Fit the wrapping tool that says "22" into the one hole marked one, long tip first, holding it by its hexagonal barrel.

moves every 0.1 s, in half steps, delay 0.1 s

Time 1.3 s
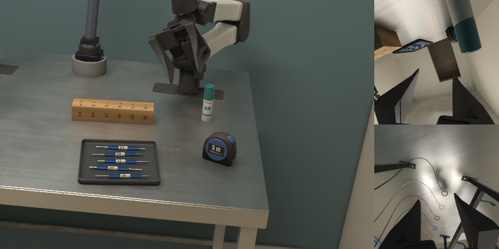C526 R364640612500600500599500490075 L513637605489527404584451476075

hold
L495500495505502497500
L490500489511504490500
L481498477521506483500
L470498463531508475500
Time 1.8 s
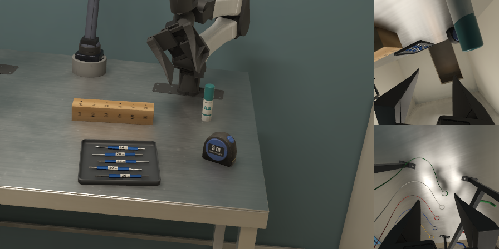C526 R364640612500600500599500490075 L512638603489535407580448471075

L458502446539510469500
L448510431547514463500
L443520419552514460500
L441524416552514460500
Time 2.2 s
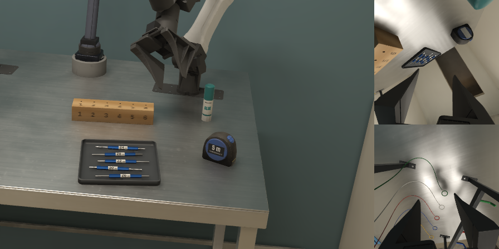C526 R364640612500600500599500490075 L503638590494561421564442450075

L443530417550514459500
L444534415548514459500
L446534416547514461500
L449534417546514460500
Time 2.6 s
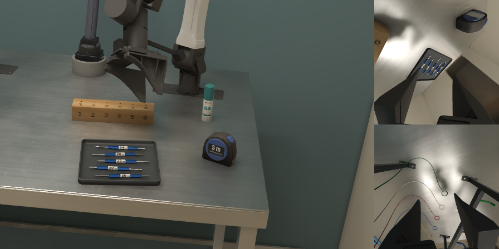C526 R364640612500600500599500490075 L492644574507582444544447428075

L451536419543516462500
L453540418544516460500
L458540425541516463500
L465540435536514466500
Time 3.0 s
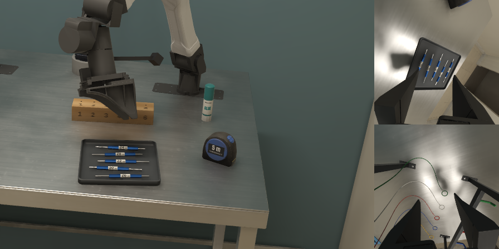C526 R364640612500600500599500490075 L483650558524591465524460412075

L474538450530514471500
L482532466523512477500
L490522481516508486500
L496512493508504492500
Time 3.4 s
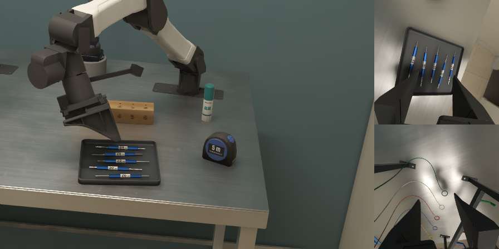C526 R364640612500600500599500490075 L479656550536591477513471405075

hold
hold
L501502498500500500460
L501504496501500498460
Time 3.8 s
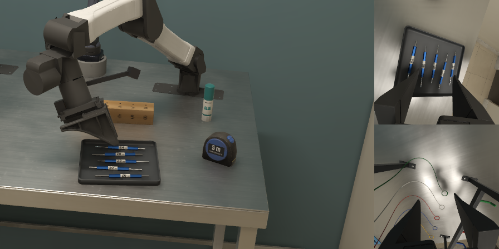C526 R364640612500600500599500490075 L478657550537591478512472405060

L501508496502500499460
L503516495
L503524497502500499500
L503530495504500499500
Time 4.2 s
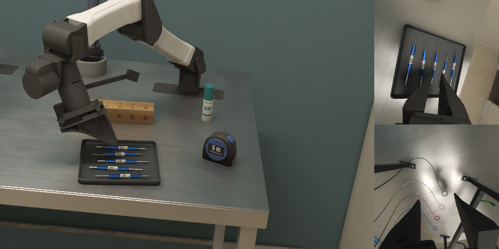C526 R364640612500600500599500490075 L479659549537590479512473404020

L503534495506500500500
L502532494506500500500
L501528496504498499500
L501522498
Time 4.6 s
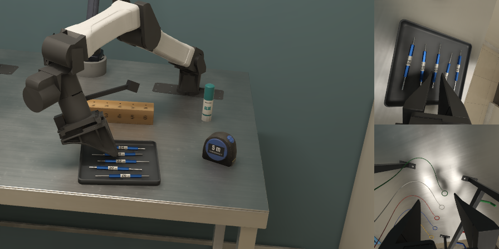C526 R364640612500600500599500490075 L479665548538591483512477404020

L500516500500500500480
L500510500
hold
hold
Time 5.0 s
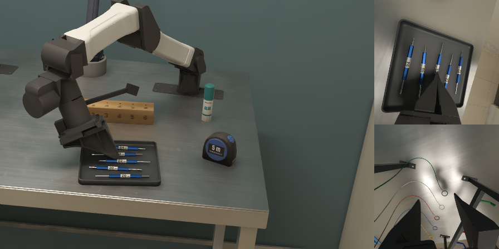C526 R364640612500600500599500490075 L480666548540590482512476404000

hold
hold
L498500499503500505500
L500494500506500510523
L502492499510504519500
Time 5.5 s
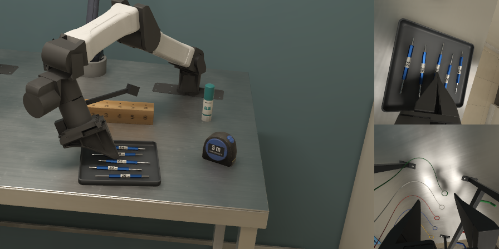C526 R364640612500600500599500490075 L480666548538591484512478403011

L502494499514508526500
L502496499516510533500
L504500499520510536500
L504502499518510534500
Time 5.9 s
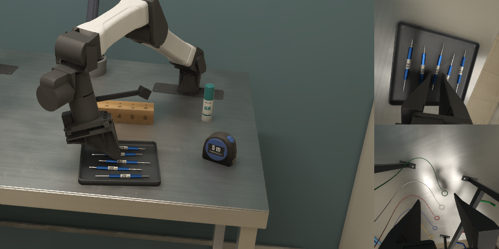C526 R364640612500600500599500490075 L481665548519598492510490401023

L502504499515508529500
L502504499511506521500
L501502498507504514500
L500500500504502509500
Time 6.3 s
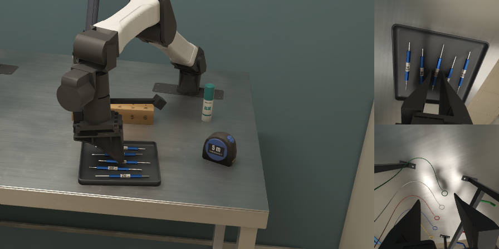C526 R364640612500600500599500490075 L481666548503600500507500400023

hold
hold
hold
L500504500
L500510500
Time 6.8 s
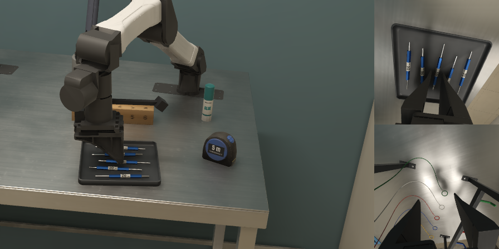C526 R364640612500600500599500490075 L481666548502600501507500400023

L500510500
L498506499500502500477
hold
L501500498
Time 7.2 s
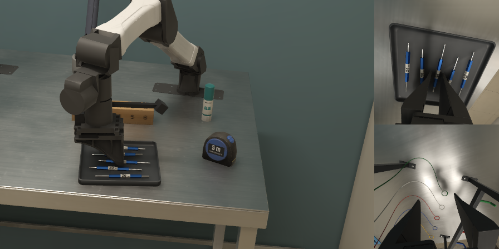C526 R364640612500600500599500490075 L481668548502600501506501400007

hold
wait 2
L499488502
L498476506
L499460520500502500500
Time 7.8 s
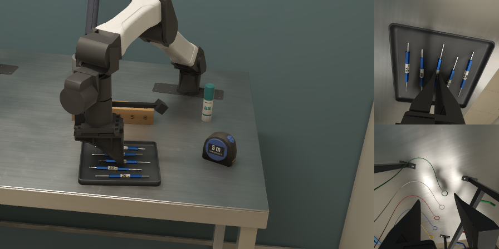C526 R364640612500600500599500490075 L481667548502600501506501400007

L500450539500506500500
L498448564500510500500
L497452584500512500500
L495464600500514500500
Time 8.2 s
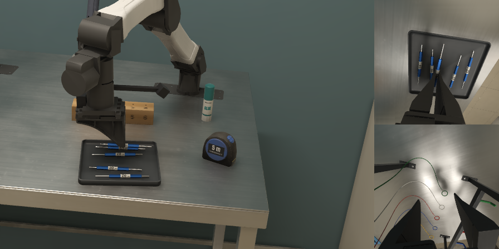C526 R364640612500600500599500490075 L481658557502600501502501400007

L495474608498514499500
L494484610498514499500
L496492609500514500500
L496498609501514498500
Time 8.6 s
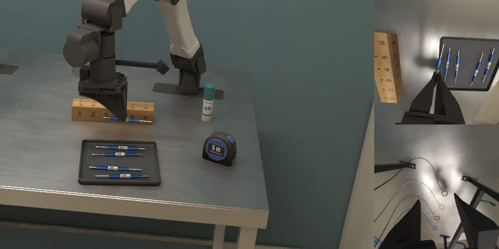C526 R364640612500600500599500490075 L480653577502600500492500400007

L499502607501514498500
L498508597500514500500
L499512584500512500500
L497512565500508500500
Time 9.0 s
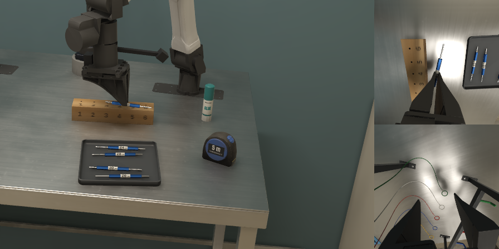C526 R364640612500600500599500490075 L479654596502600500483501401007

L498510547500506500500
L499508527
hold
hold
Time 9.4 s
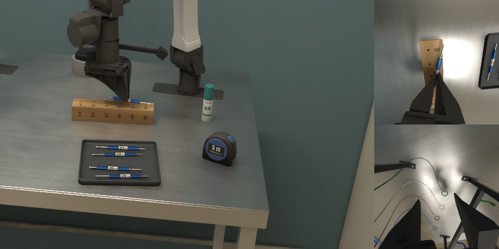C526 R364640612500600500599500490075 L479656604502600500479501402007

hold
L500508500
L499514502
L498518501
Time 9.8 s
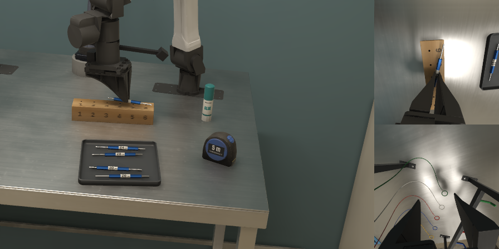C526 R364640612500600500599500490075 L479657604502600500479501402007

L500516500500498500518
L500510500
hold
hold
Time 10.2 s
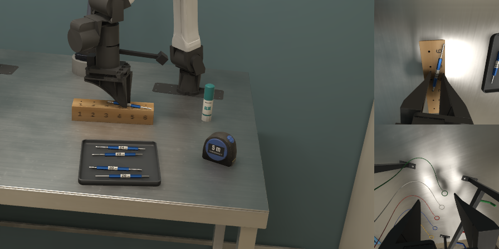C526 R364640612500600500599500490075 L479659604502600500480501402025

L500502500501500498500
L500498500499500489500
L502494501495500480500
L502492501493500473500
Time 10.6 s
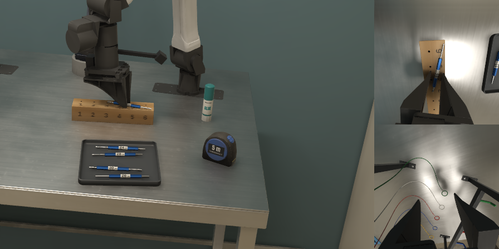C526 R364640612500600500599500490075 L479659604508600499479501402025

L501492502492500469500
L500494500492500467500
L500494500492498467500
L500494500494498467500
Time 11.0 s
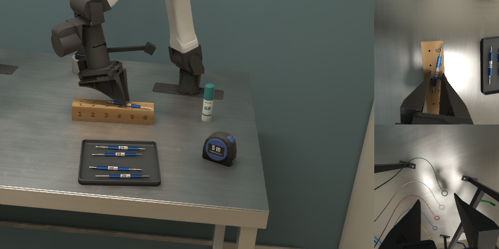C526 R364640612500600500599500490075 L479658604528596494480500402025

L502494501494500467500
L502496501494500469500
L500498500494500476500
hold
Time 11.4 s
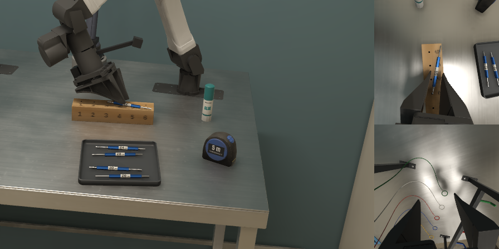C526 R364640612500600500599500490075 L479657604546588491480500402025

hold
hold
L504504501501498498495
L506508500502496499500
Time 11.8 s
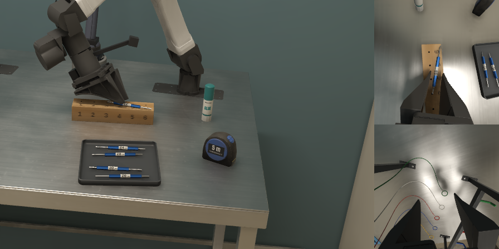C526 R364640612500600500599500490075 L479657604548587491480500402020

L504510499
L504510499502498499500
L502508501
hold
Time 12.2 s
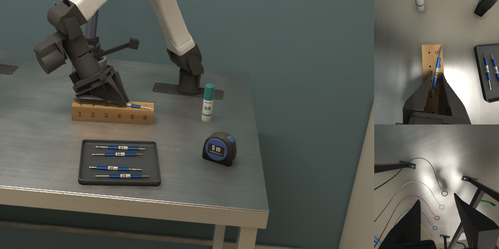C526 R364640612500600500599500490075 L480659604549587492482502402020

hold
L500502500502500501480
hold
hold
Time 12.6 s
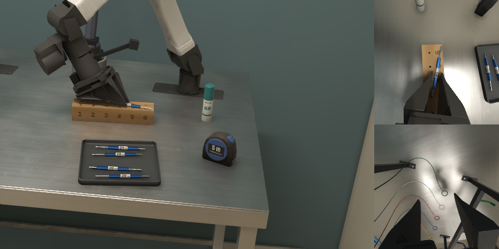C526 R364640612500600500599500490075 L480659604549587493482502402007

hold
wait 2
L498490499499498502500
L498476501497498505500
L493460504490492516500
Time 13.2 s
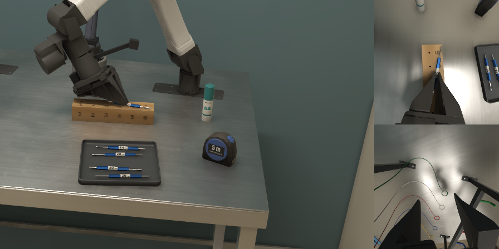C526 R364640612500600500599500490075 L480657604548587492482501402007

L488450507483484527500
L480448511477478540500
L476450512473474549500
L470454511473472555500
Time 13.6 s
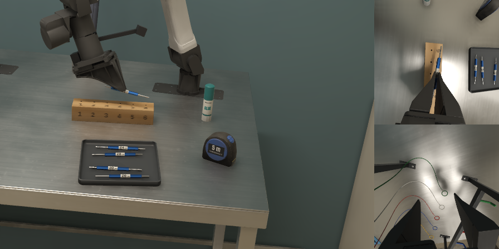C526 R364640612500600500599500490075 L477647606528595485496485401007

L466456510475472557500
L463460509477472558500
L463460509479474558500
L461464508480476559500
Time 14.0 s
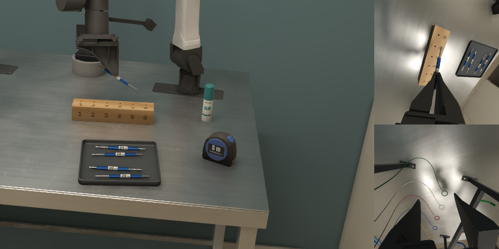C526 R364640612500600500599500490075 L470640608495596471523473406007

L461466508482476561500
L461472508486478562500
L460478510487480565500
L460488512489482565500
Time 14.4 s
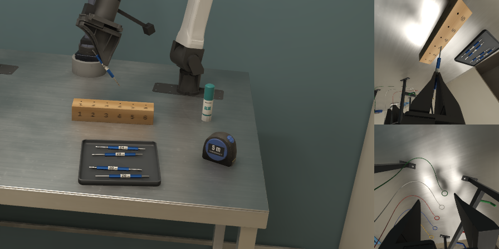C526 R364640612500600500599500490075 L462634609463583459547478414007

L462496513489484565500
L467504514491488560500
L476510512493492552500
L483512510496496540500
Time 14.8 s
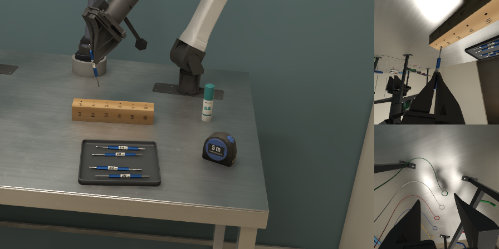C526 R364640612500600500599500490075 L456635612439561450560495420007

L487512509496498530500
L492506506
hold
L498500499
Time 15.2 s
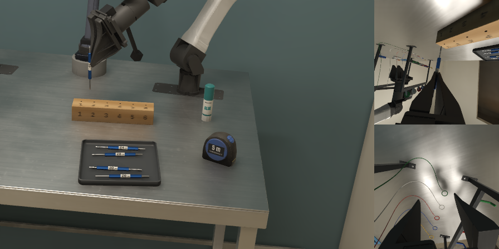C526 R364640612500600500599500490075 L455636613432552449561501420007

L498500499499500502500
hold
hold
L496500493501500502500
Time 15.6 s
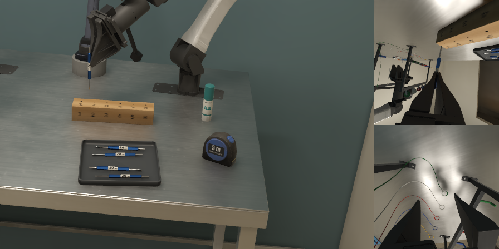C526 R364640612500600500599500490075 L455636613432552449561501420007

L490502483
L485508478
L486512474499498504500
L488514476
